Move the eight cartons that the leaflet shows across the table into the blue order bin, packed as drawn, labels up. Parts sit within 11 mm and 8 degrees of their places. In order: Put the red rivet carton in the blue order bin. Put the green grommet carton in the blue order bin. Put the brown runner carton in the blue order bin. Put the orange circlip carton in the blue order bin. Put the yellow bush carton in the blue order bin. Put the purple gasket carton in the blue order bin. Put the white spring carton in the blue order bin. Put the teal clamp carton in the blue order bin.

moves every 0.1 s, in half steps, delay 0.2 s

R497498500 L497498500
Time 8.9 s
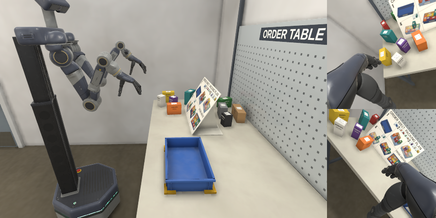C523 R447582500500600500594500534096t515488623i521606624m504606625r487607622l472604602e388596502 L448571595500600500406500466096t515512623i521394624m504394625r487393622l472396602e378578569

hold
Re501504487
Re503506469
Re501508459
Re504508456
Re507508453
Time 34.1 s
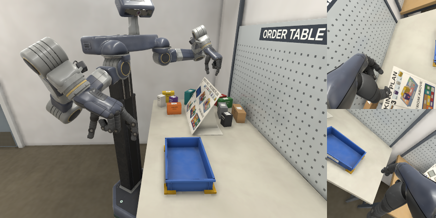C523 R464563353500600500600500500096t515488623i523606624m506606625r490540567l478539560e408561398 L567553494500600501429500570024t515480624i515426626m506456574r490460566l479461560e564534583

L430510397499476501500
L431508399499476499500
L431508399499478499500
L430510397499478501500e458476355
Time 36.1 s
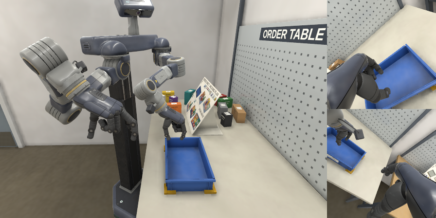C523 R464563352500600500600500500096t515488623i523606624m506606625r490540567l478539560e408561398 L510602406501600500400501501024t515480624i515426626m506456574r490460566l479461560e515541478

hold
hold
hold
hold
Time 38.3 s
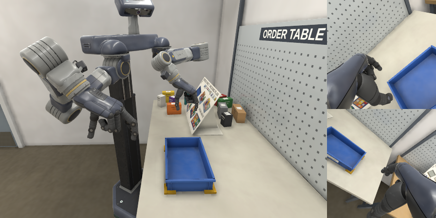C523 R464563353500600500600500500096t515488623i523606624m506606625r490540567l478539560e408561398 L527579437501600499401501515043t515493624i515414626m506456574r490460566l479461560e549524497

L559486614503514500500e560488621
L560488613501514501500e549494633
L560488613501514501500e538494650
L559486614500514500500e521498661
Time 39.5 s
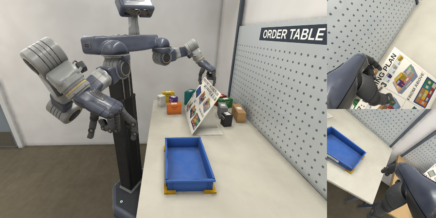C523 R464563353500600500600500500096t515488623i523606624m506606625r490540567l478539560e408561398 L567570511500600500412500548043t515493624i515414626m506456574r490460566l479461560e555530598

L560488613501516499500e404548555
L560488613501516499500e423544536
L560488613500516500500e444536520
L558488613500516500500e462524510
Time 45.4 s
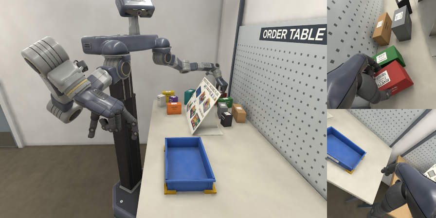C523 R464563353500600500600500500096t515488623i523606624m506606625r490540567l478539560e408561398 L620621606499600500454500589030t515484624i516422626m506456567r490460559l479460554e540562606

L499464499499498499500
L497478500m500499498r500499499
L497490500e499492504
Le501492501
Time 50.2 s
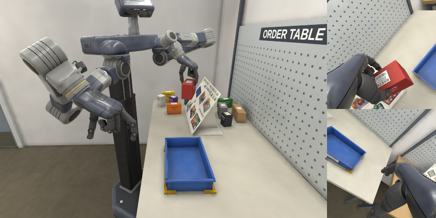C523 R463563352500600500600500500096t515488623i523606624m506606625r490540567l478539560e408561398 L531560468500600501405500530030t515483624i516421626m506455562r490457556l478458551e563509528

L455504383499488501500e428516396
L455510383497488500500t502478496e420524402
L458520386497488500500e413526412
L462540393499488501500e410538420
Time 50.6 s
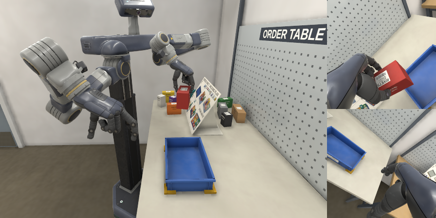C523 R464563352500600500600500500096t515488623i523606624m506606625r490540567l478539560e408561398 L521561441500600500402500520030t515483624i516421626m506455562r490457556l478458551e549510503

L465558401500488500500e406554427
L471582421499490499500e415562441
L478602442497490500500e428566457
L487610465497490500500e445570471
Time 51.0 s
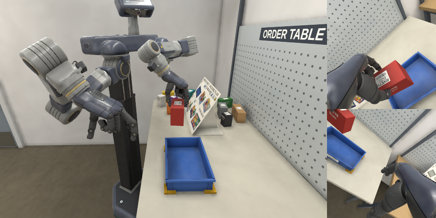C523 R464563352500600500600500500096t515488623i523606624m506606625r490540567l478539560e408561398 L513570416500600501401500510030t515483624i516421626m506455562r490457556l478458551e529518485

L494608483497490500500e459566482
L500594494499492501500
L501576501500494500500
L501554504
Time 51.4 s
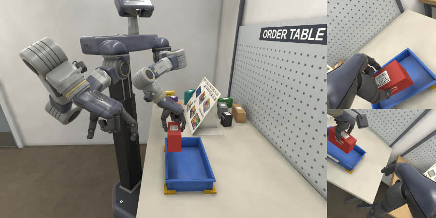C523 R464563352500600500600500500096t515488623i523606624m506606625r490540567l478539560e408561398 L509594406500600500400500502031t515483624i516421626m506455562r490457556l478458551e516532478

L500536506
L499516504
hold
hold
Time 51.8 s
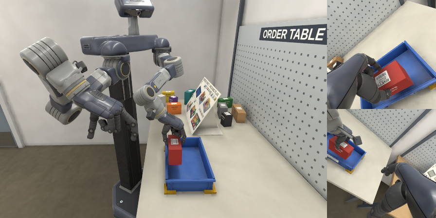C523 R464563352500600500600500500096t515488623i523606624m506606625r490540567l478539560e408561398 L509607406500600500400500499030t515483624i516421626m506455562r490457556l478458551e513541477

hold
hold
hold
L501494507
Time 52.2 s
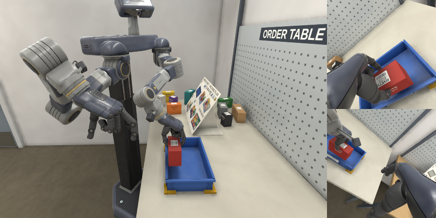C523 R464563352500600500600500500096t515488623i523606624m506606625r490540567l478539560e408561398 L509608406500600500400500499030t515483624i516421626m506455562r490457556l478458551e512541477

L500494508
hold
hold
L499502504497500500500
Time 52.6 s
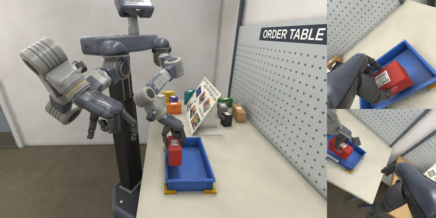C523 R464563352500600500600500500096t515488623i523606624m506606625r490540567l478539560e408561398 L509608406500600500400500499030t515483624i516421626m506455562r490457556l478458551e513541477

L497510506496498501500
L497516506
L499518504497500500500
L499524504
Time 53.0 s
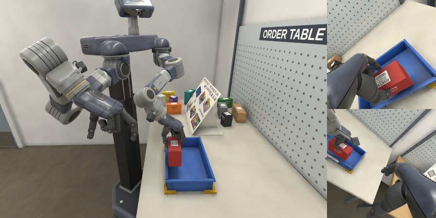C523 R464563352500600500600500500096t515488623i523606624m506606625r490540567l478539560e408561398 L509610407500600499400500499030t515483624i516421626m506455562r490457556l478458551e514542477

L499530504t503478495i501522495
L499534504
L499534504
L499530504
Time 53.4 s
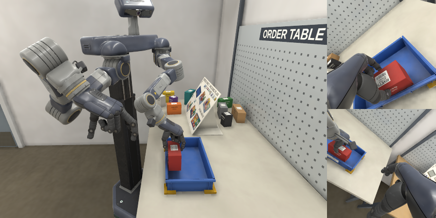C523 R464563352500600500600500500096t515488623i523606624m506606625r490540567l478539560e408561398 L509616407500600498400500499031t515483624i516421626m506455562r490457556l478458551e513546477

L499526504
L499518504
L499512504
hold
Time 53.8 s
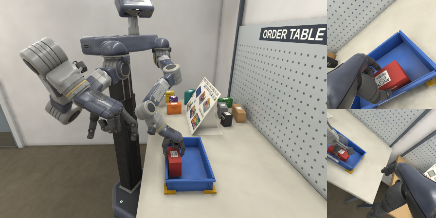C523 R464563352500600500600500500096t515488623i523606624m506606625r490540567l478539560e408561398 L509624407500600498400500499030t516483624i515421625m506455562r490457556l478458551e511550478

L499498504t501479496
hold
hold
L499498504t500489499i501512499
L499496504t500499500i500500501
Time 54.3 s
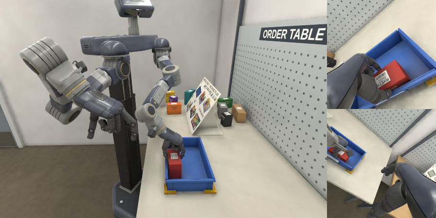C523 R464563352500600500600500500096t515488623i523606624m506606625r490540567l478539560e408561398 L509626407500600497400500499031t516483624i514421625m506455562r490457556l478458551e510552478

Lt500501500i500498500
L499494504t500503500i500498500
L500482503t500504500i500497500
L500468503t500509500i500493500m500501503r500501502l500501501
L500450506t500514500i501488500m500501506r501504503l501502505
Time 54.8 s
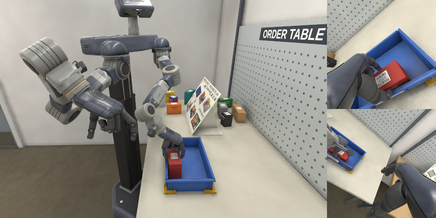C523 R464563352500600500600500500096t515488623i523606624m506606625r490540567l478539560e408561398 L509625407500600498400500499035t516486625i514418626m506455562r490457556l478458551e510551478

L503434508500502500500i501492500r500501505l500501503e524456501
L506414517500506500500t499506499m500500506r500501503l501502503
L510398527500510500500t499501500m500500506r500499505l501502503
L516394547501512501500i500500499
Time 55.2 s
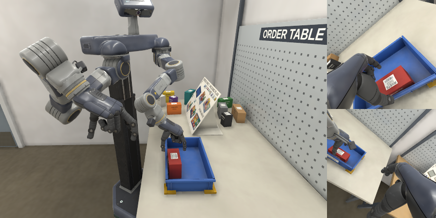C523 R464563352500600500600500500096t515488623i523606624m506606625r490540567l478539560e408561398 L509613407500600497400500500053t516499625i515407626m506456568r490459560l478460555e514545478

L526398568503514500500m500500503r500499503e584436537
L535414587501516499500r500500502l500500501e591436553
L542432603501516501500l500500501e594448567
L545454614501516501500r500501501e593460580
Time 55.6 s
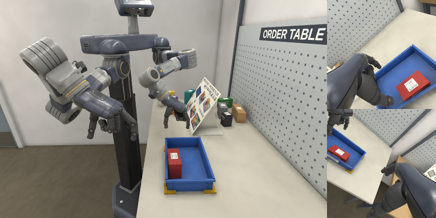C523 R464563352500600500600500500096t515488623i523606624m506606625r490540567l478539560e408561399 L514590419500600497401500510053t515500625i515407625m506456574r490459564l479462558e531531483

L546468618501516501500r500501501l500499501e580446590
L548480620503516500500e570444600
L548484623503518500500e566462610
L548484623503518500500e563480621
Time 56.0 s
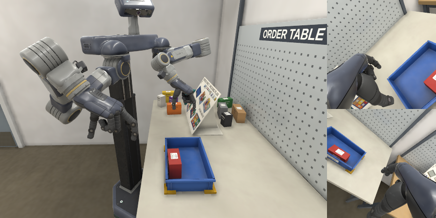C523 R464563352500600500600500500096t515488623i523606624m506606625r490540567l478539560e408561398 L524581443500600497403500523053t515499625i515407625m506456574r490460566l478461559e551519501

L549484621501518501500e555494635
L552484618501518501500
L555484618503518500500
L556484614503518500500e514536682
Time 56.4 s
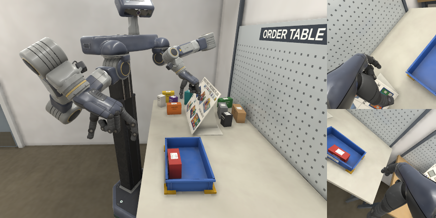C523 R464563352500600500600500500096t515488623i523606624m506606625r490540567l478539560e408561398 L535577470499600498407500536053t515499625i515407625m506456574r490460566l478461559e565514529

L557486610501520501500e492576694
L560486610500520500500e462616693
L565484611500518500500e428634682
L569484610501518499500e395608661
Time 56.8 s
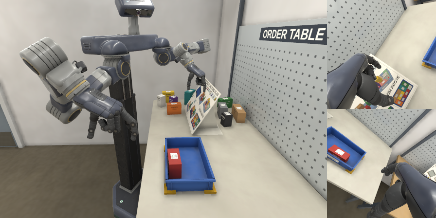C523 R464563353500600500600500500096t515488623i523606624m506606625r490540567l478539560e408561398 L548574494499600499413499550053t515499625i515407625m506456574r490460566l478461559e568522570

L572484610501520499500e374578634
L574484607501520499500e378562599
L576484605501520499500e399550560
L579484603501520499500e424536537
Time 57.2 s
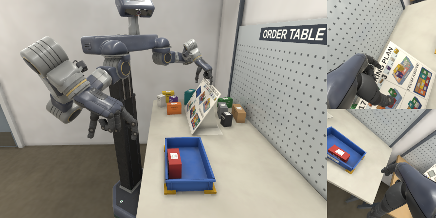C523 R464563353500600500600500500096t515488623i523606624m506606625r490540567l478539560e408561398 L564570518499600499421500561053t515499625i515407625m506456574r490460566l478461559e546546606

L581484600501520499500e452522520
L583484598501520499500e476512507
L584484597501520499500e496500501
L584486597501518499500e510488499
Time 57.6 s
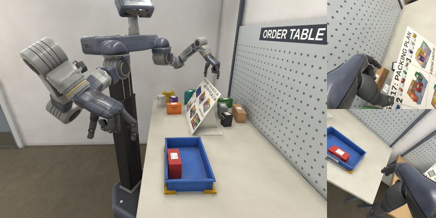C523 R464563353500600500600500500096t515488623i523606624m506606625r490540567l478539560e408561398 L581567540499600499431500573053t515499625i515407625m506456574r490460566l478461559e529555616

L586484595501518499500e523480494
L587488594501518499500e534474488
L586498593501518499500e541472484
L584516591501518499500e542476480
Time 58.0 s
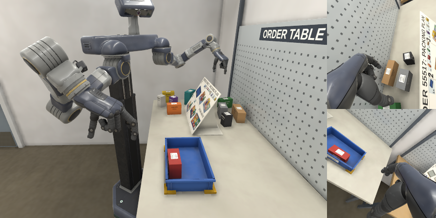C523 R464563353500600500600500500096t515488623i523606624m506606625r490540567l478539560e408561398 L601564562499600499442500582053t515499625i515407625m506456574r490460566l478461559e530553616

L580538587501518499500e546482473
L566570573503516497500e541498473
L550596555503516497500
L531614537501516499500
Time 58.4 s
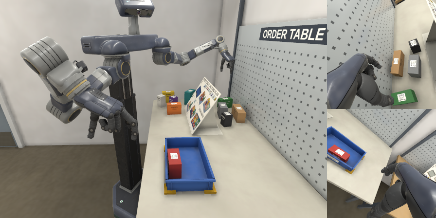C523 R464563353500600500600500500096t515488623i523606624m506606625r490540567l478539560e408561398 L619570581499600499454501589053t515499625i515407625m506456574r490460566l478461559e540548611

L514624520501514499500
L506622508504514499500
L500612503504514499500e510534479
L497594500501510499500e508526483
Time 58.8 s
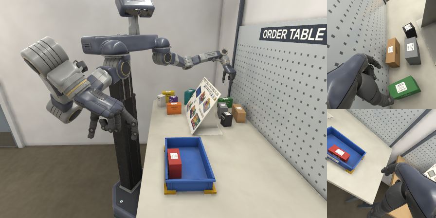C523 R464563353500600500600500500096t515488623i523606624m506606625r490540567l478539560e408561398 L625596588499600499465500594053t515499625i515407625m506456574r490460566l478461559e545555605

L499578501499508499500
L499556501
L497538500
L497520500
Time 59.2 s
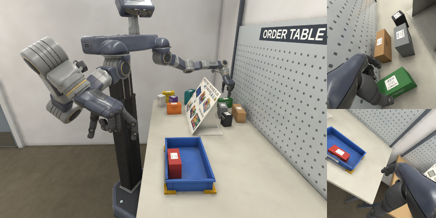C523 R464563353500600500600500500096t515488623i523606624m506606625r490540567l478539560e408561398 L625616588500600500472500596053t515499625i515407625m506456574r490460566l478461559e547561600

hold
hold
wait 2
L499498499
hold
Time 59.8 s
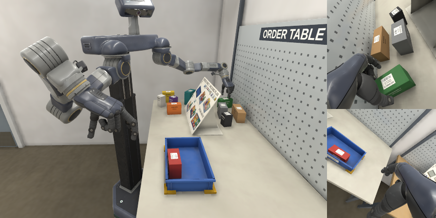C523 R464563353500600500600500500096t515488623i523606624m506606625r490540567l478539560e408561398 L625619588500600500472500596053t515499625i515407625m506456574r490460566l478461559e548563598

L497500500
L497500500
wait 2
L497512500t500494500i500509501
L497524500t500490500i500514501
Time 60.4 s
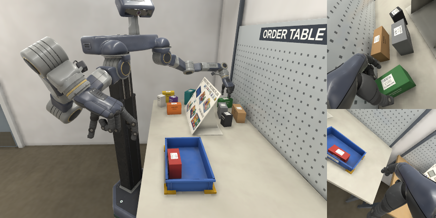C523 R464563353500600500600500500096t515488623i523606624m506606625r490540567l478539560e408561398 L625619587500600500472500596053t515499625i515407625m506456574r490460566l478461559e548563598

L497528500t500490500i500512500
L499526501501500499500t500491500i500510500
L499520501t500491500i500505500
L499512501t500496500i500501500
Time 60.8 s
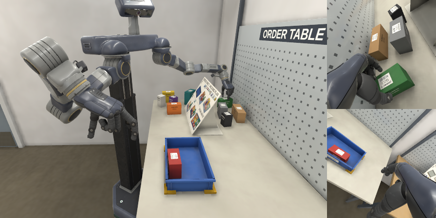C523 R464563353500600500600500500096t515488623i523606624m506606625r490540567l478539560e408561398 L625624587500600500472500596038t515491625i515420626m506456574r490460566l478461559e548565597

L497508500t501496499i501508498m500500499r500500499
L499506499t501488498i502517497m500500497r500500497l501500497
Lt501481497i502522495
L499498501t502480497i502520496m500500497r500500497
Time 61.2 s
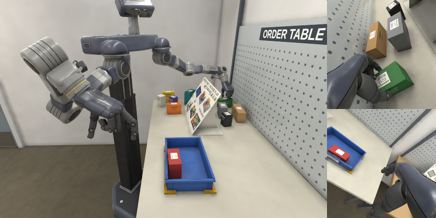C523 R464563353500600500600500500096t515488623i523606624m506606625r490540567l478539560e408561398 L625627587501600500472500596033t515487625i515422625m506456574r490460566l478461559e548566596

L497488503t502477496i502522495m500500497r500500497l501500498
L496478501m500500497r500500497l501499498
L497464497m500500497r500500497l500500498
L499454496m500500497r500500497l500500498
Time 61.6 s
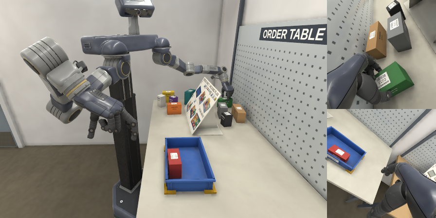C523 R464563353500600500600500500096t515488623i523606624m506606625r490540567l478539560e408561398 L625627587500600501472499596031t515487624i515425625m506456570r490460562l479461556e548566596

L497448494500502500500e499480513
L497448492t501478496m500500497r500499498l500499498e499478513
L497456489
L497468492
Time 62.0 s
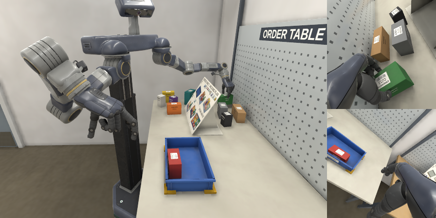C523 R464563353500600500600500500096t515488623i523606624m506606625r490540567l478539560e408561398 L625618586500600501473500596031t515486624i515425625m506456566r491460559l479460553e547564599

L497482494m500499498r499499499l500499499
hold
hold
Lr500498499
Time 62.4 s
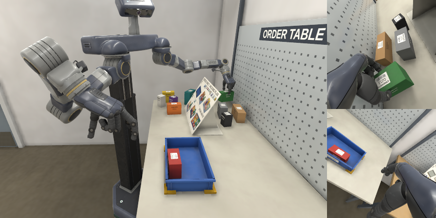C523 R464563353500600500600500500096t515488623i523606624m506606625r490540567l478539560e408561398 L625611584500600501473499596031t515486624i515425625m506456564r490459557l479459552e546562601

hold
hold
L497478497
L497458492
L496444473
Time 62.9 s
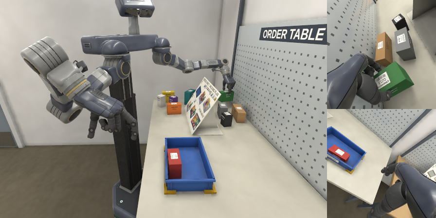C523 R464563353500600500600500500096t515488623i523606624m506606625r490540567l478539560e408561398 L625610584500600500473500596032t515486624i515425625m506455563r490457556l478459551e546562601

L492440448500502500500
L489446419500504500500e503494500
L488460395500504500500e507502493
L486476380499504501500e513508484
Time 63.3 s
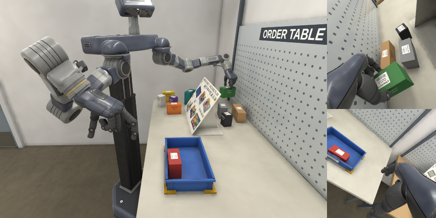C523 R464563353500600500600500500096t515488623i523606624m506606625r490540567l478539560e408561398 L624599576500600501474499597032t515486624i515425625m506455563r490457556l478459551e546560602

L485488373499504501500e518512476
L485494373499504499500t500478496e522514469
L485498373499504499500e527510464
L485502373500504500500e532504459
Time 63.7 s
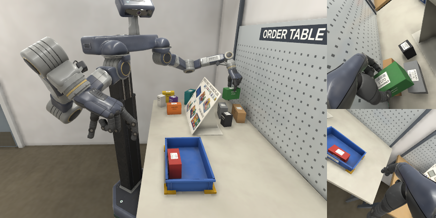C523 R464563353500600500600500500096t515488623i523606624m506606625r490540567l478539560e408561398 L622594548500600501477499597032t515486624i515425625m506455563r490457556l478459551e548561599

L483502374500506500500e534502452
L482500376499506499500e535500447
L479500376499504499500e532500445
L472500377499504499500e532498442
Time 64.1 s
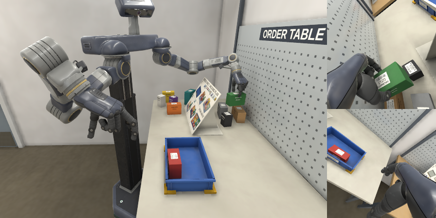C523 R464563353500600500600500500096t515488623i523606624m506606625r490540567l478539560e408561398 L618595520500600501481499598032t514486624i515425625m506455563r490457556l478459551e555562590

L466500377497506500500e531496438
L461500380499506499500e528496435
L457500382499504499500e525494432
L451502384499504499500e522494429
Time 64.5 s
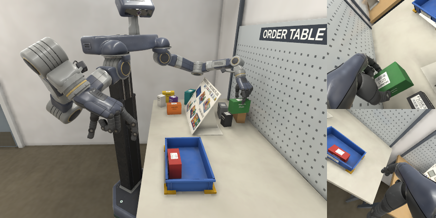C523 R464563353500600500600500500096t515488623i523606624m506606625r490540567l478539560e408561398 L612595492500600500485500599031t514486624i515425625m506455563r490457556l478459551e562562577

L445502387500506500500e518496425
L438500389500506500500e513494424
L435500392499504499500e511490424
L431500396497504500500e505490424
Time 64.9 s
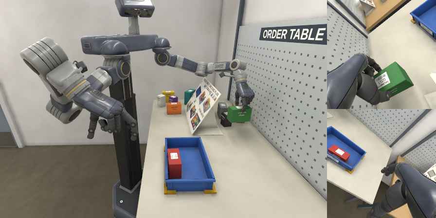C523 R464563352500600500600500500096t515488623i523606624m506606625r490540567l478539560e408561398 L601596465500600501489499599031t514486624i515425625m506455563r490457556l478459551e567560561

L426500399497506500500e499492421
L420500402499506499500e495492419
L416502406499504499500e491492418
L413500409499504499500e485488418
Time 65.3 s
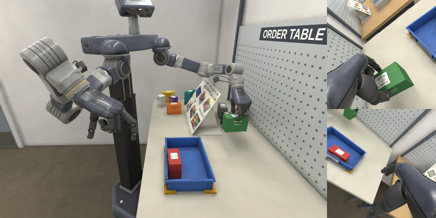C523 R464563352500600500600500500096t515488623i523606624m506606625r490540567l478539560e408561398 L586597441500600500493500600031t514486624i515425625m506455563r490457556l478459551e568558544

L410498412499504499500
L409500413500504500500
L407500415499504501500
L407500415497504500500e457484413
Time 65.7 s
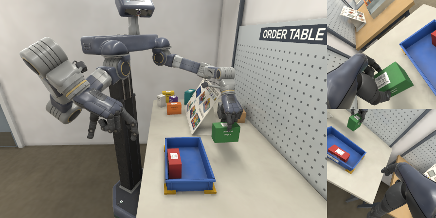C523 R464563352500600500600500500096t515488623i523606624m506606625r490540567l478539560e408561398 L566597420501600501496499600031t514486624i515425625m506455563r490457556l478459551e565556526

L410500414499504499500e448478413
L414502419499504499500e438486414
L419504426499504499500e431490421
L432506438e434490435
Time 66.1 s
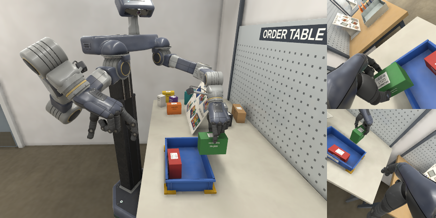C523 R464563352500600500600500500096t515488623i523606624m506606625r490540567l478539560e408561398 L546598400500600501499499600031t514486624i515425625m506455563r490457556l478459551e555553506

L444508451497502500500e442492448
L464512468
L479512482
L489508494
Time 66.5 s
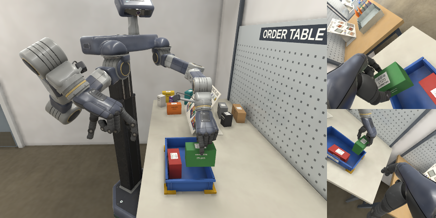C523 R464563352500600500600500500096t515488623i523606624m506606625r490540567l478539560e408561398 L532601386500600500501500600031t514486624i515425625m506455563r490457556l478459551e542551492

L496500501
hold
hold
hold
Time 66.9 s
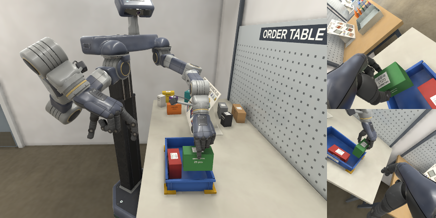C523 R464563352500600500600500500096t515488623i523606624m506606625r490540567l478539560e408561398 L530602384500600500501500600031t514486624i515425625m506455563r490457556l478459551e538551489

hold
L500496506500502500500
L499496507
hold
